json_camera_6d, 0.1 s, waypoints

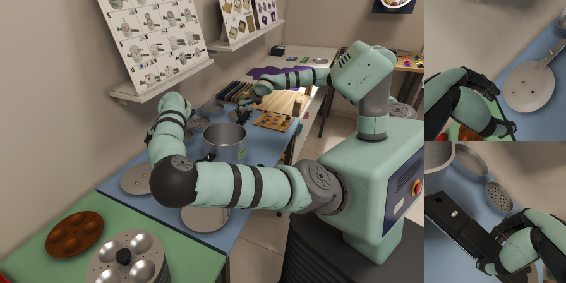R 155 -121 1199, 5 83 56, -87 -24 44, 31, tips 13 17 104, 18 59 106, 3 60 105. L -172 26 815, 5 83 56, 88 23 -42, 44, tips 12 -11 105, 17 -67 105, 3 -68 105. Base. Camera 685, -5 -83 -56
{"right": {"position": [0.155, -0.121, 1.199], "rotation": [-0.496, 0.508, -0.704, -0.867, -0.238, 0.438], "gripper": 0.031, "thumb": [0.013, 0.017, 0.104], "index": [0.018, 0.059, 0.106], "middle": [0.003, 0.060, 0.105]}, "left": {"position": [-0.172, 0.026, 0.815], "rotation": [0.477, -0.514, 0.713, 0.877, 0.232, -0.419], "gripper": 0.044, "thumb": [0.012, -0.011, 0.105], "index": [0.017, -0.067, 0.105], "middle": [0.003, -0.068, 0.105]}, "base": [0.000, 0.000, 0.000]}

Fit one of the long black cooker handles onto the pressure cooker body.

{"right": {"position": [0.155, -0.116, 1.202], "rotation": [-0.490, 0.508, -0.709, -0.870, -0.236, 0.432], "gripper": 0.016, "thumb": [0.015, 0.028, 0.102], "index": [0.018, 0.052, 0.104], "middle": [0.003, 0.056, 0.104]}, "left": {"position": [-0.172, 0.026, 0.815], "rotation": [0.483, -0.506, 0.715, 0.874, 0.234, -0.425], "gripper": 0.044, "thumb": [0.012, -0.011, 0.105], "index": [0.017, -0.067, 0.105], "middle": [0.003, -0.067, 0.105]}, "base": [0.000, 0.001, 0.000]}
